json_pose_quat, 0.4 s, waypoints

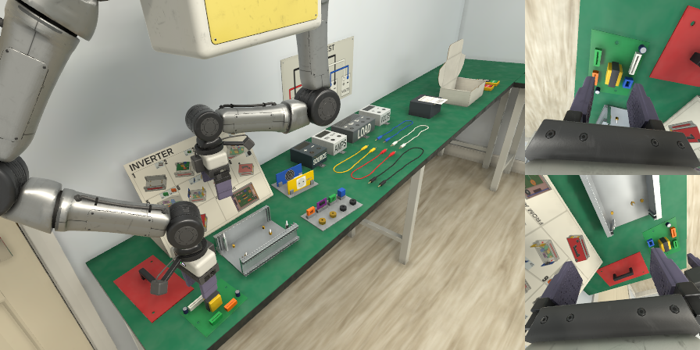R 99 60 234, 0 0 -100, -97 24 0, 94. L -33 230 106, 0 0 -100, 99 10 0, 46. Base. Camera -550 445 694, 66 -55 -52, -68 -72 -10
{"right": {"position": [0.099, 0.060, 0.234], "rotation": [0.001, 0.615, -0.789, 0.000], "gripper": 0.094}, "left": {"position": [-0.033, 0.230, 0.106], "rotation": [0.001, 0.671, 0.742, -0.001], "gripper": 0.046}, "base": [0.000, 0.000, 0.000]}

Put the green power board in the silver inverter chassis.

{"right": {"position": [0.064, -0.006, 0.236], "rotation": [0.001, 0.611, -0.792, 0.000]}, "left": {"position": [-0.027, 0.211, 0.067], "rotation": [0.001, 0.679, 0.734, -0.001]}}
